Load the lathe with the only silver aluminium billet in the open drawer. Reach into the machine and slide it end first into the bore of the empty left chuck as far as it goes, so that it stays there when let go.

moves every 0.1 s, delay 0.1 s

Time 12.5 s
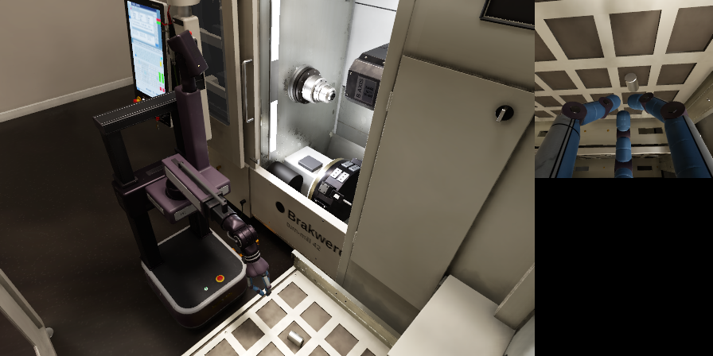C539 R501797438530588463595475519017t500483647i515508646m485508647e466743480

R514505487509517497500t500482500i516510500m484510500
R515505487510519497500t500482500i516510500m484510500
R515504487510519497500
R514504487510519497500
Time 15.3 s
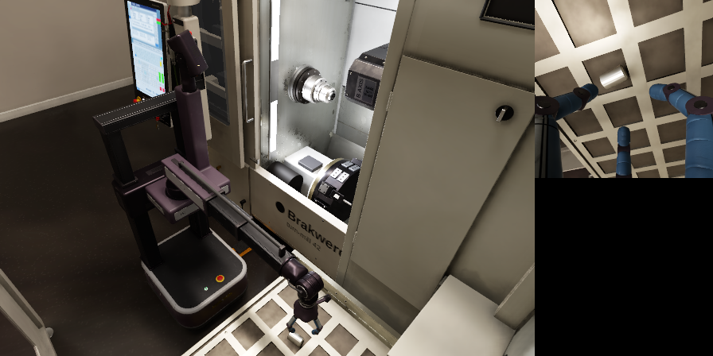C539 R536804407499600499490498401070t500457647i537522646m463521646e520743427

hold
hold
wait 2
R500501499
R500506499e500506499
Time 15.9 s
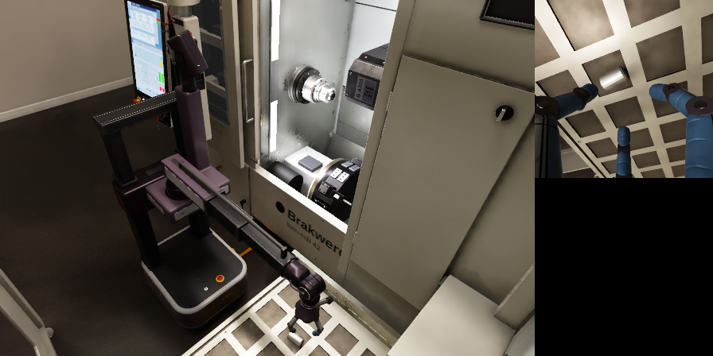C539 R537804407498600499487499401070t500457647i537522646m463521646e521743426

R500513500e500513499
R500521500e500520500
R500527500e500525500
R500533500e500527500
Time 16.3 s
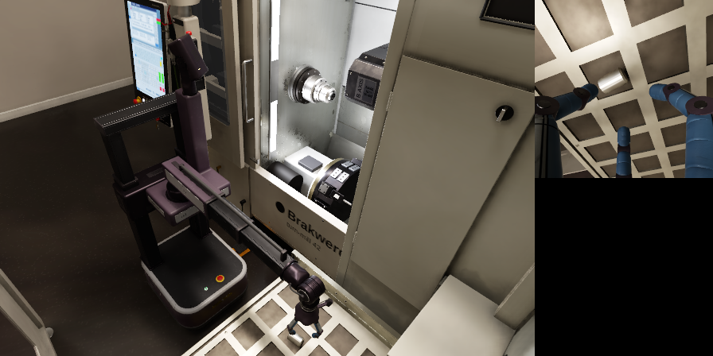C539 R537809407498600499487499401070t500457647i537522646m463521646e521747426

R500533500e500527500
R500533500e500527500
R500533500e500526500
R500533500e500526500
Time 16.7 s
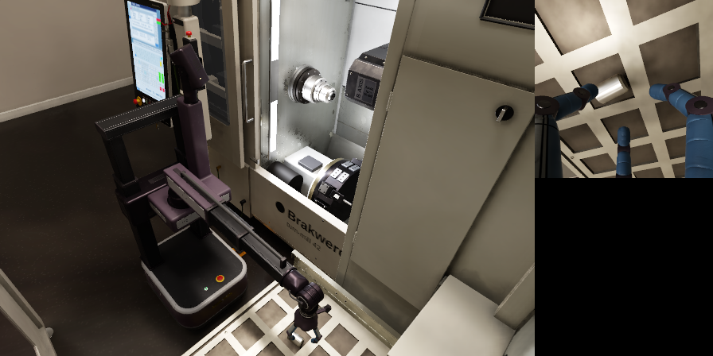C539 R537821407498600499487499401070t500457647i537522646m463521646e521759426

R500533500e500526500
R500533500e500526500
R500533500e500526500
R500532500e500526500
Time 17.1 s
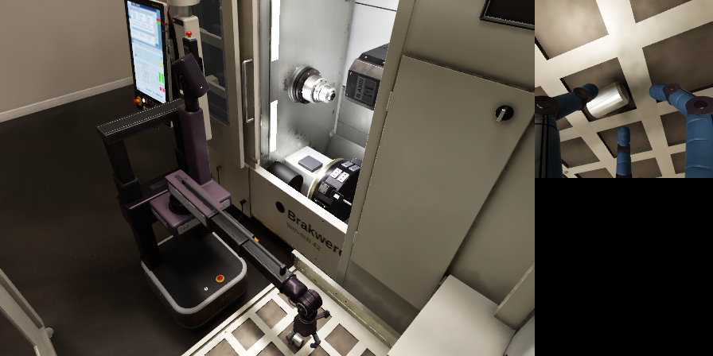C539 R537829407498600499487499401070t500457647i537522646m463521646e521767426

R500528500e500526500
R500521500e500521500
hold
hold
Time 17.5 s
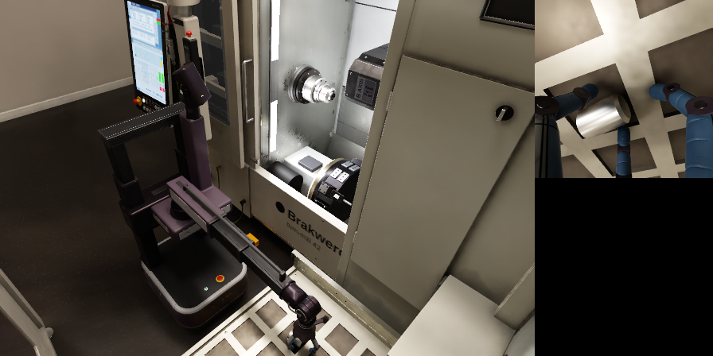C539 R537838407498600499487499401070t500457647i537522646m463521646e521776426

hold
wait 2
Rt500503500i497498500m503498500
Rt500509500i493496500m507496500
Rt500512500i490494500m510494500
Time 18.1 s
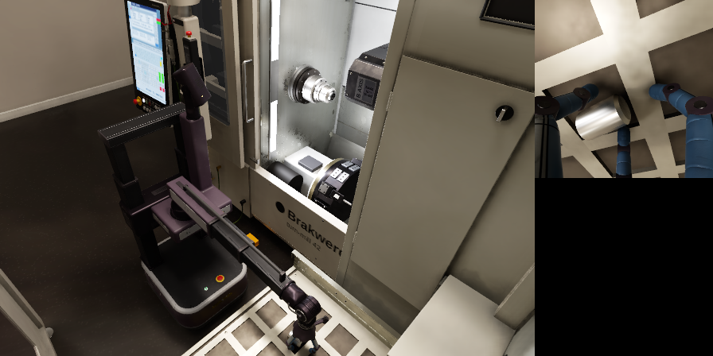C539 R537838407498600499487499401067t500458647i536521646m464521646e521777426

Rt500512500i490494500m510494500
Rt500505500i496498500m504498500
Rt500505499i495497499m505497499
Rt500508497i490494496m511494496
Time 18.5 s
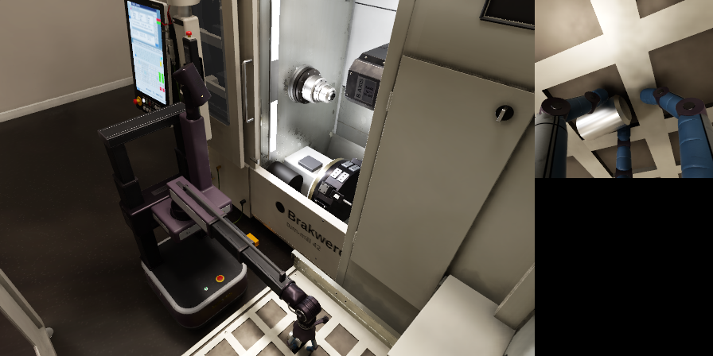C539 R537838407498600499487499401046t500470647i527515646m473516647e521777426

Rt500513495i484491493m517490493
Ri487493495
Rt500514496i491495497m513487494
Ri496498499m511486494
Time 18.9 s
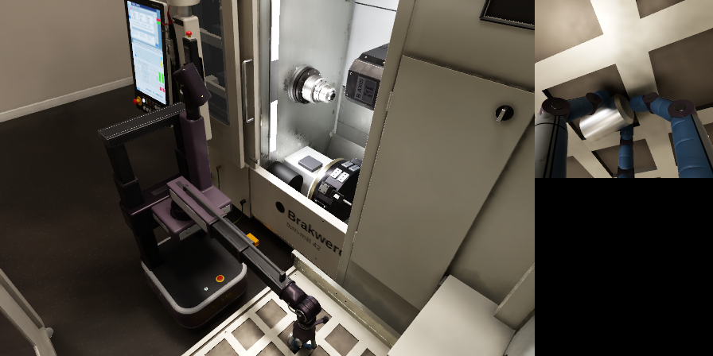C539 R537839407498600499487499401031t500472646i513508641m478518645e521777426

Rm511485494
Rt500513495
hold
Rm510484494
R500495500e500495499
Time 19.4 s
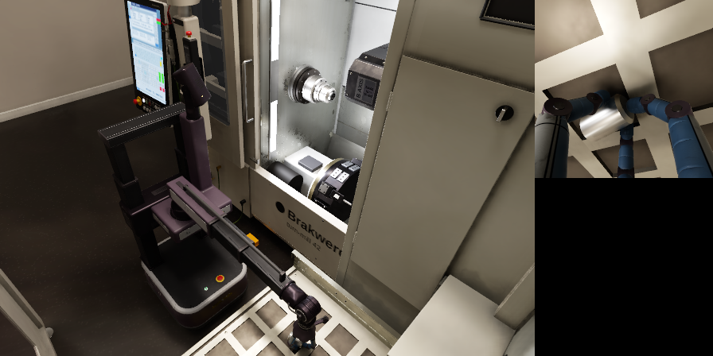C539 R537838407498600499487499401029t500473646i511506640m478517645e521777426

R500488500m510483494e500488499
R500484500e500484500
R500486500e500486500
hold
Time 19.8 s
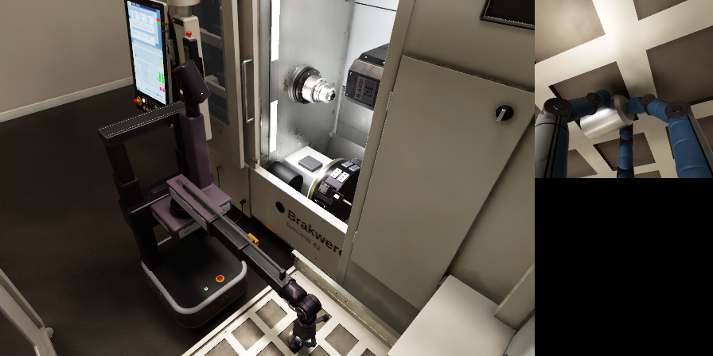C539 R537835407498600499487499401029t500473646i510506640m477517646e521774426

R500497500m510482493
hold
hold
R500500500497501497500
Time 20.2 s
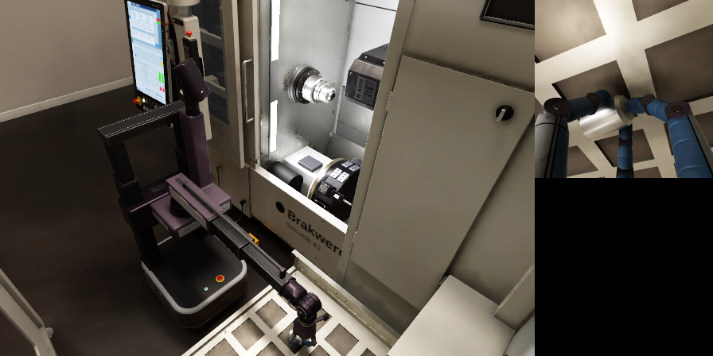C539 R537833407498600499487499401029t500472646i510506640m477516646e521772426

R500499499494502495500
R500498498489503491500
R500495498486503488500
R500492498484504486500
